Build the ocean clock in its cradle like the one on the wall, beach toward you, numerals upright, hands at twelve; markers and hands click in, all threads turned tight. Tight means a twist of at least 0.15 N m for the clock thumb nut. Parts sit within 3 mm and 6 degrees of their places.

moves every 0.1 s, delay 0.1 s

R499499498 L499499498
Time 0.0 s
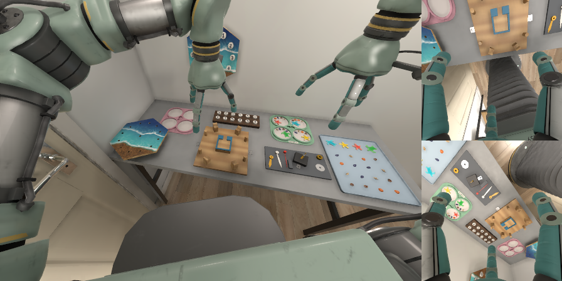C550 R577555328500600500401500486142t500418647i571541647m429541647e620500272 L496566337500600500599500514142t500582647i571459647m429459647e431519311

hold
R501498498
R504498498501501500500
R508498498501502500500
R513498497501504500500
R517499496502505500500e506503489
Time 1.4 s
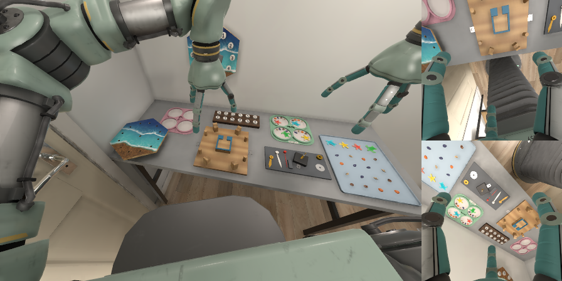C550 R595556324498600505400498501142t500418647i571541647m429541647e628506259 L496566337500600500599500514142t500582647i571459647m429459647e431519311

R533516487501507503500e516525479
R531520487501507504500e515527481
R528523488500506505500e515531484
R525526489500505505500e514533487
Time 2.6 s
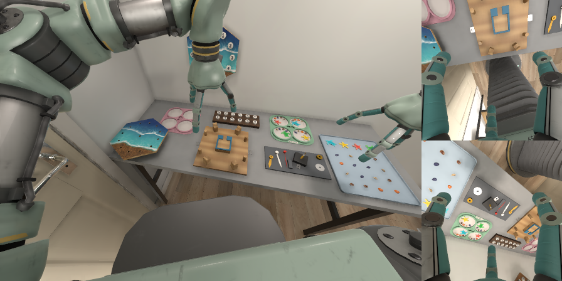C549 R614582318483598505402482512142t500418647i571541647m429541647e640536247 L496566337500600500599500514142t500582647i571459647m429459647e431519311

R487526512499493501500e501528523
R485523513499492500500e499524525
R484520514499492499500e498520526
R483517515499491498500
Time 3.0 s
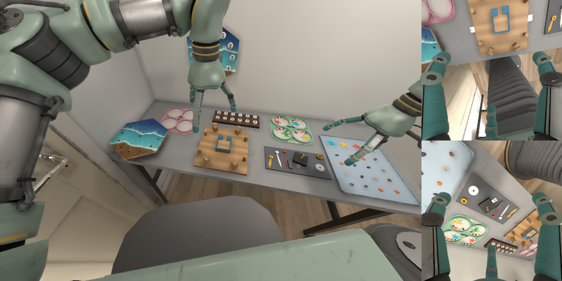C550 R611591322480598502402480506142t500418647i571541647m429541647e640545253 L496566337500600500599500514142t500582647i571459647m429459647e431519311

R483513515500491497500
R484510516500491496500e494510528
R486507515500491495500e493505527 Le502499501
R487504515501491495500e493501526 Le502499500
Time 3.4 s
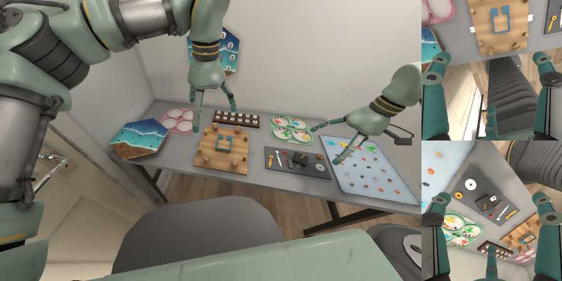C550 R606596327483599500402483496142t500418647i571541647m429541647e639550261 L496566337500600500599500514142t500582647i571459647m429459647e431519311

R488502514501492494500e492499524
R490499514501492493500e493496523 Le504500500
R491497512501493493500e492495522
R493496511501494494500e492493519
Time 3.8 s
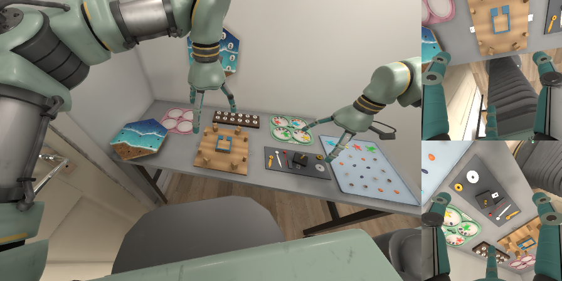C550 R603598332489599499401489487142t500418647i571541647m429541647e637550268 L496567337500600500599500514142t500582647i571459647m429459647e431519311

R494496509501495494500e493493517
R496495508501496495500e494492514
R497495506501496495500e495493512
R498495505501497496500e496494509
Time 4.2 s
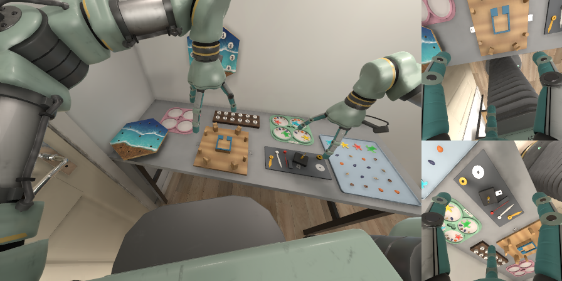C550 R601597335495600499402495482142t500418647i571541647m429541647e636548273 L496566337500600500599500514142t500582647i571459647m429459647e431518310

R498496504501497497500e496496509
Re497496506
R499497501500499498500
hold
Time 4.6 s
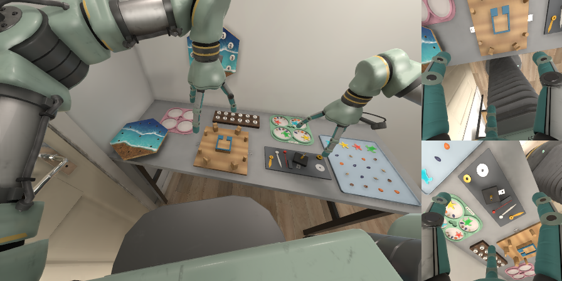C550 R601596337499600500403499478142t500418647i571541647m429541647e635546276 L496566337500600500599500514142t500582647i571459647m429459647e431518310

hold
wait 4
R498497498
R498497497
hold
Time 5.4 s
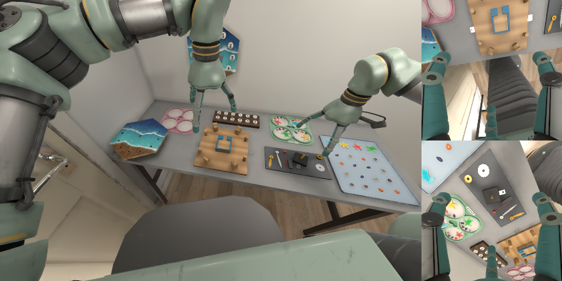C550 R601596337500600500403500478142t500418647i571541647m429541647e634546276 L496566337500600500599500514142t500582647i571459647m429459647e431518310

hold
hold
Rt500501500i499500500m501500500 L498499499t500499500i499501500m501501500
R499501499t500509500i492496500m508496500 L493502501500501500500t500491500i492505500m508505500
R499504499t500512500i490494500m510494500 L485506504501502500500t500488500i490506500m510506500
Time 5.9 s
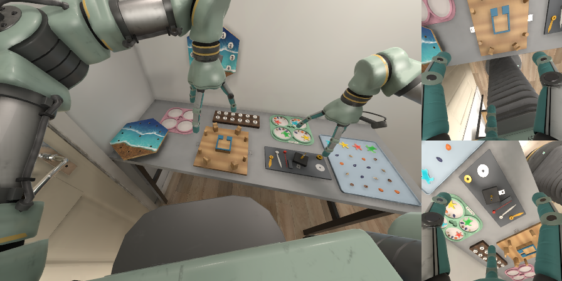C550 R601596337500600500403500478142t500419647i570541647m430541647e635546276 L496566337500600500599500514142t500581647i570460647m430460647e431518310

R499506499t500511500i491494500m509494500 L471513510501504501500t500489500i490505500m510505500
R499508499501499500500t500508499i491495499m509495499 L458520516501507502500t500492500i491505500m510505500
R498512499501498500500t500506500i491495500m509495500 L444527522501510504500t500494500i490505500m510505500
R498517498501497500500t500505500i491495500m509495500 L434532526501512504500t500495500i490506500m510506500e461518496
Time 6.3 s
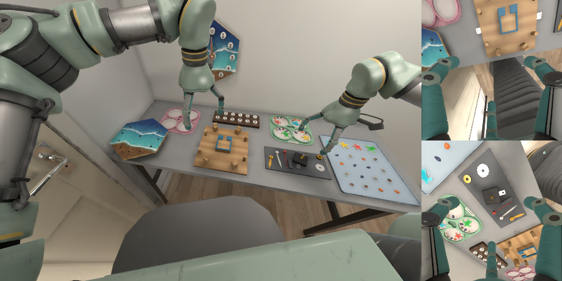C550 R601598337500600500403500477116t500433647i557533647m443533647e634546276 L487571341499600501600501509117t500567647i557467647m443467647e425520310

R499521498500497500500t500506500i490494500m510494500 L428535528502514505500t500495500i491506500m509506500e459520494
R499524498500497500500t500507500i490494500m510494500 L425536529501514505500t500493500i490506500m510506500
R499524499500497500500t500508500i490494500m510494500 L425537530501514506500t500492500i490506500m510506500
R499525499500497500500t500508500i490494500m510494500 L425537530501514506500t500492500i490506500m510506500
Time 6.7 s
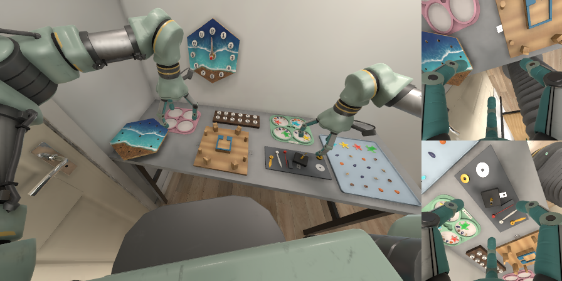C550 R601605337500600500403500474094t500441647i546526647m454526647e635548275 L465582350494600502600506495094t500560647i546474647m455474647e412526308

R500524499500497500500t500508500i490494500m510494500 L425537530501514506500t500492500i490506500m510506500
R500523499501497500500t500508500i490494500m510494500 L424537530501514505500t500491500i489506500m510506500
R499519499t500508500i489494500m511494500 L424536529501514505500t500491500i489506500m511506500
R499514498501498500500t500511500i489494500m511494500 L425536529501514505500t500489500i495503500m505503500
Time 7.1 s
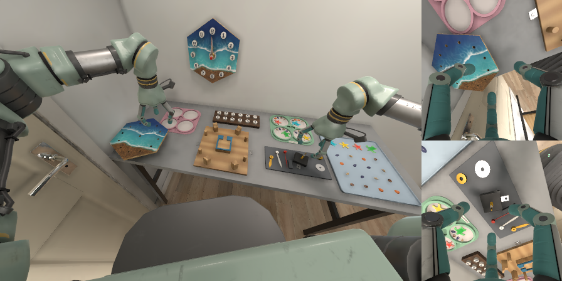C550 R601613337500600500404500471069t500450647i534520647m466520647e635550275 L441594360489599504597512480069t500549647i534481647m466481647e402531305

R499510498t500512500i489494500m511494500 L431533527501513506500t500488500i496502500m505503500
R499508498500499500500t500512500i489494500m511494500 L439530523500512505500t500488500
R499505499t500512500i495497500m505497500 L453522518500509504500t500498499i494503499m506503499
Rt500512500i495497500m505497500 L466516512500506503500t500493498i488507496m511506496
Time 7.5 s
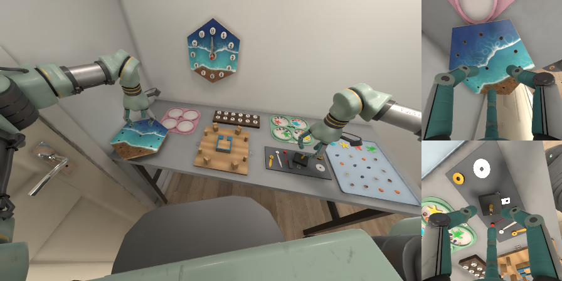C550 R601617337500600500405500469041t500465647i522513647m478513647e636551275 L420605369484599506593517466051t500535647i529483647m472484647e397537303

Rt500513500 L480508507t500497500i500500499m499500500
Rt500503499i493496498m507496498 L490503502501502501500i503498501
Rt500503500i499499500m501499500
Rt500503500
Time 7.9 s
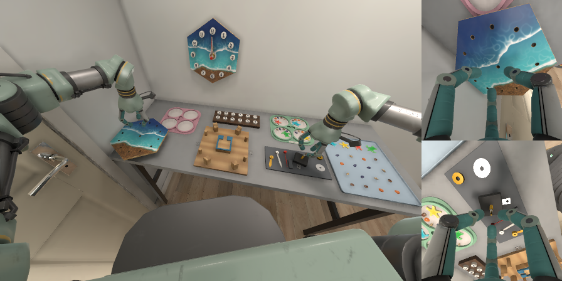C550 R601618337500600500405500469026t500476646i517510646m483510646e635551275 L414608372482598507591519463045t500532647i526485646m474485646e396540303

Lm499499500
Rt500502500i501501500
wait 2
L499498498
L499498497
hold
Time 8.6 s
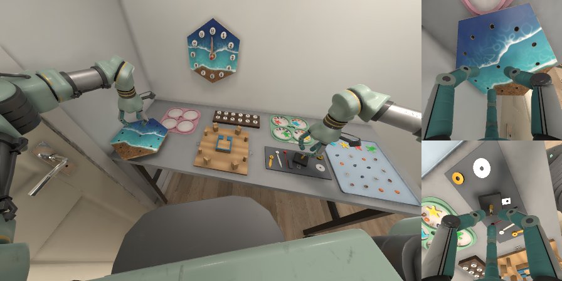C550 R601618337500600500405500469026t500479647i518511647m482510647e635551275 L414608372482598508591519462048t500532647i527484647m472484647e396540303

hold
hold
hold
R500504499
R500509499
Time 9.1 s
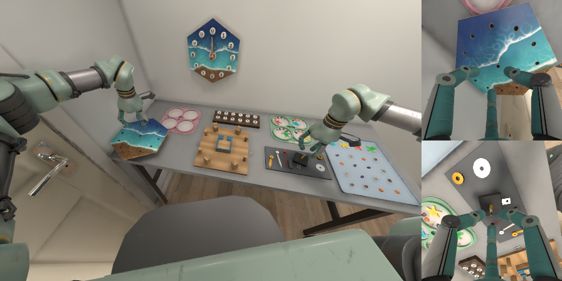C550 R601618337500600500405500469026t500479647i518511647m482510647e635551275 L414608372482598508591519462048t500532647i527484647m472484647e395540303

R500516498
R500520498
R499521499
R499520499
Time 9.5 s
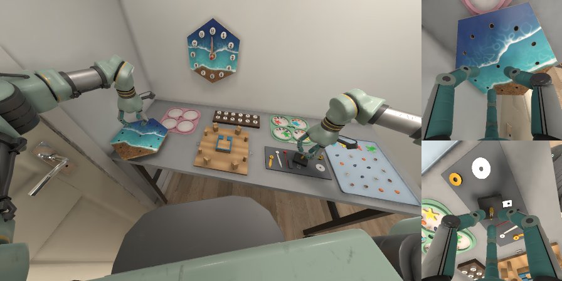C550 R601622337500600500405500469026t500479647i518511647m482510647e635552276 L414608372482598508591519462048t500532647i527484647m472484647e395540303

R499515499
R500511499
hold
hold
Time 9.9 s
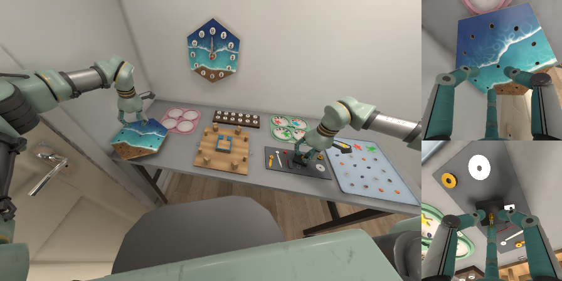C550 R601628337500600500405500469026t500479647i518511647m482510647e635553276 L414608372482598508591519462048t500532647i527484647m472484647e395540303

hold
hold
Rt500504500i496498500m504497500
Rt500505500i496497500m505497500
Rt500505500i496497500m505497500
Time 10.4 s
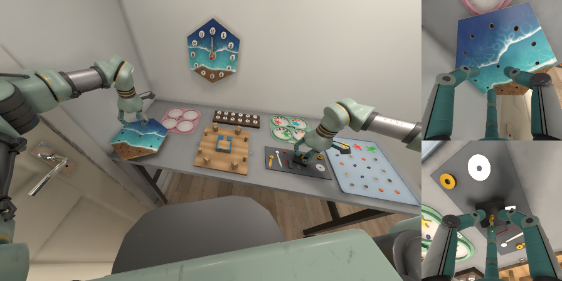C550 R601629337500600500405500469025t500479647i517510647m482510647e635554277 L414608372482598508591519462048t500532647i527484647m472484647e395540303

Rt500505500i495497500m506497500
Rt500505500i495497500m506497500
Rt500505500i495497500m506497500
Rt500505500i495497500m506497499
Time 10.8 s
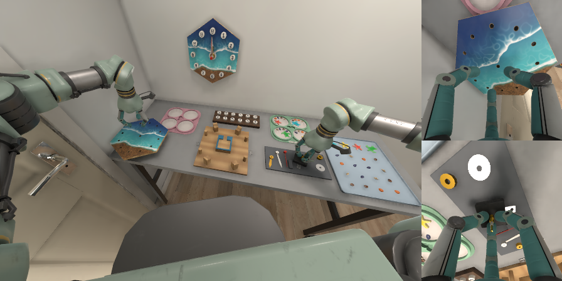C550 R601629337500600500405500469011t500486647i512507647m489506647e635554277 L414608372482598508591519462048t500532647i527484647m472484647e395540303

Rt500505500i495497500m502499499
Rt500501499i498499498m503498498
R499499498t500507496i491495494m511494494
Rt500511493i485491489m517490489
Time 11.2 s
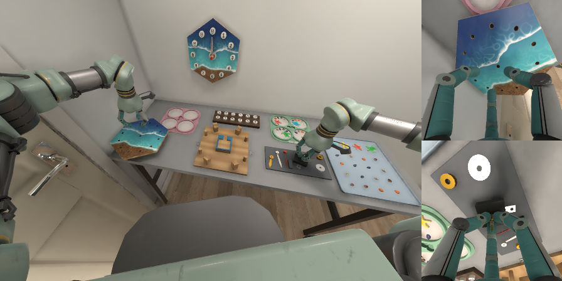C550 R601629337500600500405500469004t500490647i509505648m491505647e635554277 L414608372482598508591519462048t500532647i527484647m472484647e395540303

Rm516491490
R499497499
R499491499
R499484499500498500500
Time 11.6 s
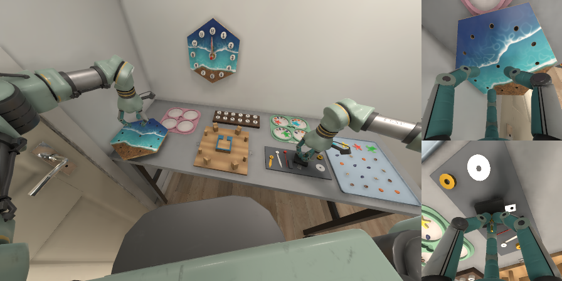C550 R601629337500600500405500469002t500490646i508504646m493504647e635554277 L414608372482598508591519462048t500532647i527484647m472484647e395540303

R495474500500489500500i486493491
R488467501500478500500
R473467505500462500500
R460473508500449500500e486489527
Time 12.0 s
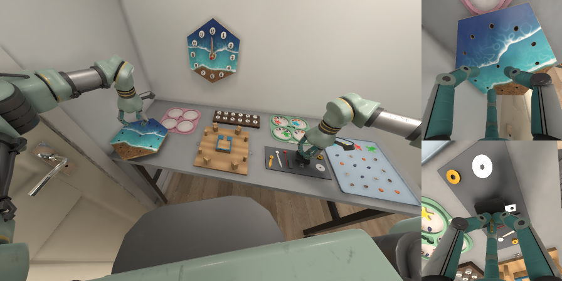C550 R600623337500600500408500461002t500490646i508505646m493504647e635552276 L414608372482598508591519462048t500532647i527484647m472484647e395540303

R449482510500440500500t500512494i484491490m516490489e481489537 Le503504503
R444490511500437500500t500514492i482490488m518489487e477488541
R441495511500436500500t500515491i480489486m520488485e473491544
R441497511500435500500
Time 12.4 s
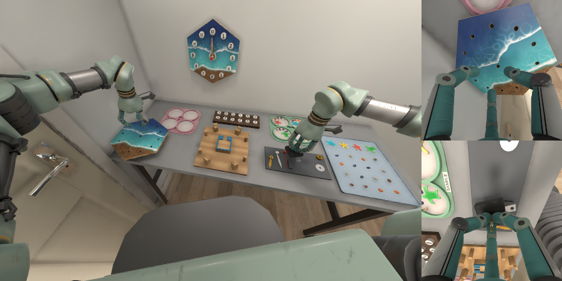C550 R587617341500600500445500416002t500491646i508504646m493504647e630549285 L414608372482598507591519462048t500532647i527484647m472484647e395540303

R441497511500435500500
R441498510501435500500
R441498511501435500500
R441498511501435500500
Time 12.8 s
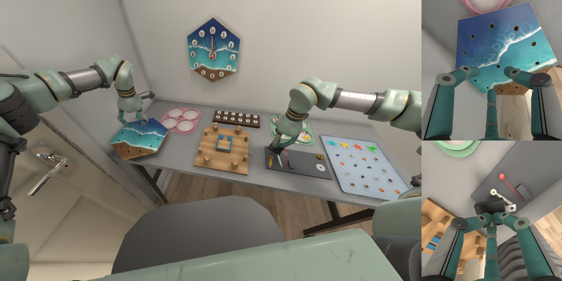C550 R568616345500600500513500401001t500491646i508505646m493504646e621546299 L414608372482598507591519462048t500532647i527484647m472484647e395540303

R441498511500435500500
R441498511500435500500
R441498511500435500500
R441498511500435500500
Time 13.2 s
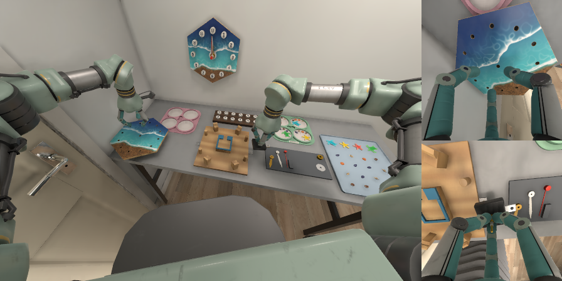C550 R550616349500600500575500433001t500491646i508504646m493504646e609543311 L414608372482598507591519462048t500532647i527484647m472484647e395540303

R441498512501435501500
R442498511500435501500
R443500511500436501500
R446501510501439500500
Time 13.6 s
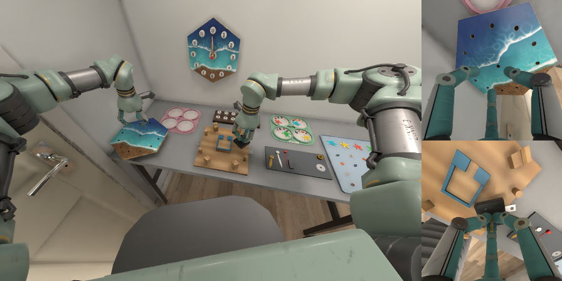C550 R532616353500600500600500498001t500491646i508505646m493504646e593540321 L414608372482598507591519462048t500532647i527484647m472484647e396540303

R456504508501451500500
R468506505501464500500
R482505502500479500500t500512493i483491489m517490488
Rt500510495i486493492m514492491
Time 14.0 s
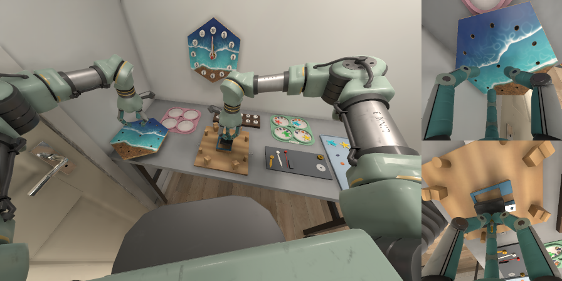C550 R517617356500600500585500553001t500491646i508504646m493504646e579539327 L414608372483598508591519462048t500532647i527484647m472484647e396540302

hold
hold
R501499499i486492491
hold
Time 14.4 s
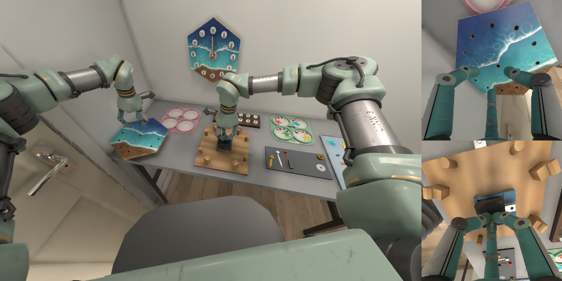C550 R515618356500600500579500561002t500490646i508505646m493504647e577540328 L414608372483598508591519462048t500532647i527484647m472484647e396540302

R501501499
R502503500500502500500
R503506500500503500500
R504507500500504500500
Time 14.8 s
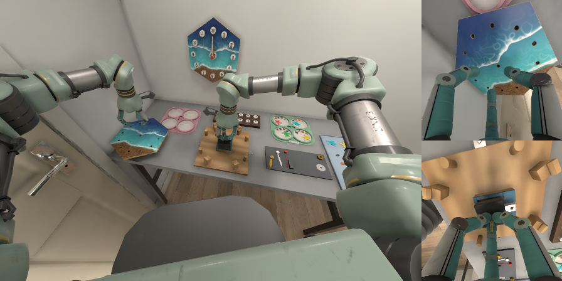C550 R515619356500600500580500560002t500490646i509504646m493504647e577540328 L414608372483598508591519462048t500532647i527484647m472484647e396540302

R504508500
R502508500
R500506498
R497504496
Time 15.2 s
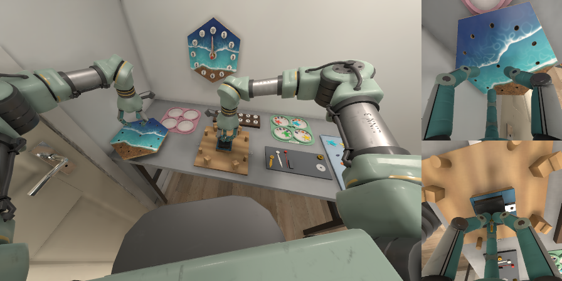C550 R516621357500600500582500558002t500490646i509504646m493504647e577542328 L414608372483598508591519462048t500532647i527484647m472484647e396540302

R494502494
R493502493t500512493i484492490m516491490
Rt500514492i482491488m518490488
R499502497t500513493i484492490m516491490
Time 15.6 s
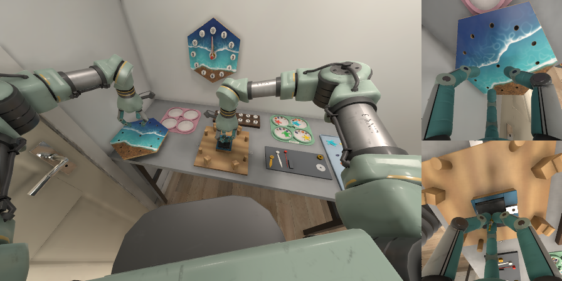C550 R514622356500600500582500557002t500490646i508504646m493504646e576543329 L414608372483598508591519462048t500532647i527484647m472484647e396540303

R501502499500500500500i482489488m518489487
R503502501t500514492i480488487m520487486
R503501501
Rm520488486
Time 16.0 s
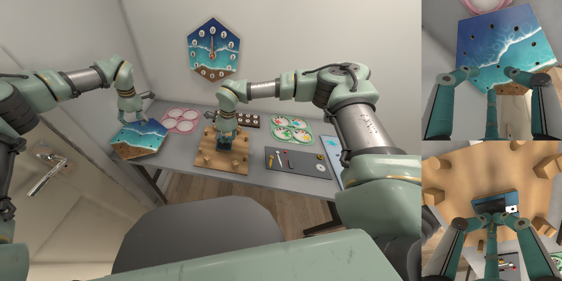C550 R515623356500600500582500557001t500491646i508505646m493504647e576543328 L414608372482598507591519462048t500532647i527484647m472484647e395540302

Rt500510495i486492491m514492491
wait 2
R501500499t500506497i493496496m507496496
Rt500501500i499500500m501500500
Rt500499500i501501500m499501500
Rt500497500i502501500m498501500
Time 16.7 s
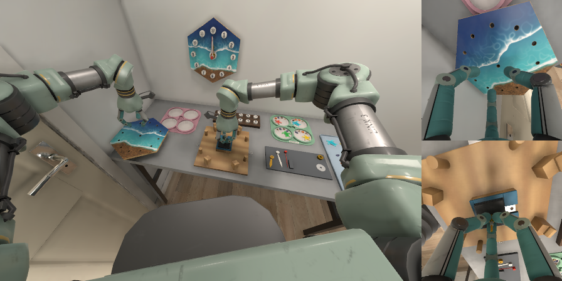C550 R515623357500600500582500557004t500490647i509505647m492504647e577543328 L414608372483598508591519462048t500532647i527484647m472484647e396540303

Rt500496499i503502499m497502499
Rt500492499i507504499m491505499
Rt500484500i514508500m485509500
Rt500483500i516509500m483510500
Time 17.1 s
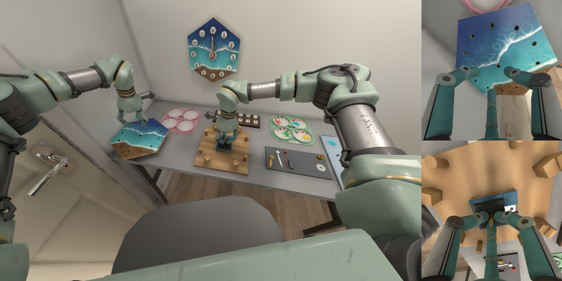C550 R515624357500600500582500557015t500483646i513508646m487507646e577543328 L414608372483598507591519462048t500532647i527484647m472484647e396540302

Rt500488501i512507501
hold
hold
Rt500499500
